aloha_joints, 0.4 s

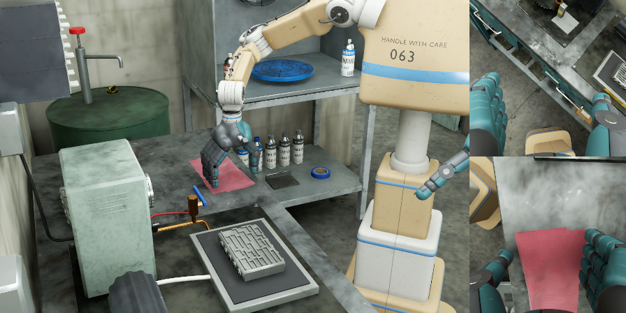R joints -21 63 111 59 -79 58, 279 -518 46, 2 -1 -100, 71 -70 2, 126, tips 0 -77 181, 43 75 184, 14 75 184, -14 75 184, -43 75 184. L joints 27 11 114 20 -103 108, 595 176 248, 53 -21 -82, -6 -98 21, 156, tips 0 97 180, 43 -93 183, 14 -93 183, -14 -93 183, -43 -93 183. Torso joints 677. Camera 1656 127 837, -82 -38 -44, -41 91 -2
[0.469, 0.184, 1.982, 0.352, -1.804, 1.880, 1.00, 0.000, 0.097, 0.180, 0.043, -0.093, 0.183, 0.014, -0.093, 0.183, -0.014, -0.093, 0.183, -0.043, -0.093, 0.183, -0.369, 1.108, 1.935, 1.025, -1.370, 1.005, 0.80, 0.000, -0.077, 0.181, 0.043, 0.075, 0.184, 0.014, 0.075, 0.184, -0.014, 0.075, 0.184, -0.043, 0.075, 0.184, 0.677]

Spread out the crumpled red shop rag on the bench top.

[0.469, 0.183, 1.982, 0.352, -1.804, 1.880, 1.00, 0.000, 0.097, 0.180, 0.043, -0.093, 0.183, 0.014, -0.093, 0.183, -0.014, -0.093, 0.183, -0.043, -0.093, 0.183, -0.355, 1.040, 1.911, 0.968, -1.390, 0.975, 0.81, 0.000, -0.078, 0.180, 0.043, 0.075, 0.184, 0.014, 0.075, 0.184, -0.014, 0.075, 0.184, -0.043, 0.075, 0.184, 0.677]
